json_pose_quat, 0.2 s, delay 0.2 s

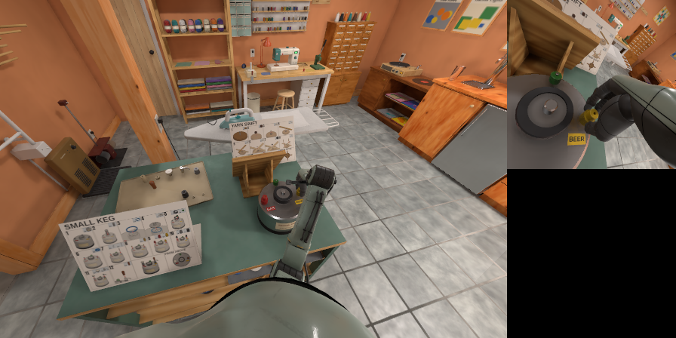R 656 4 168, 0 0 -100, 98 20 0, 17, tips 13 36 148, 33 74 150, 6 72 148, -13 52 67. Base. Head 21 45. Camera 105 29 817, 66 25 -71, 36 -93 0
{"arm": {"position": [0.656, 0.004, 0.168], "rotation": [0.000, -0.634, -0.773, -0.002], "gripper": 0.017, "thumb": [0.013, 0.036, 0.148], "index": [0.033, 0.074, 0.150], "middle": [0.006, 0.072, 0.148], "ring": [-0.013, 0.052, 0.067]}, "base": [0.000, 0.000, 0.000], "head": [0.368, 0.787]}

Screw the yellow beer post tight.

{"arm": {"position": [0.658, 0.005, 0.168], "rotation": [0.001, -0.716, -0.698, 0.002], "gripper": 0.002, "thumb": [0.030, 0.075, 0.131], "index": [0.027, 0.054, 0.142], "middle": [0.007, 0.057, 0.141]}}
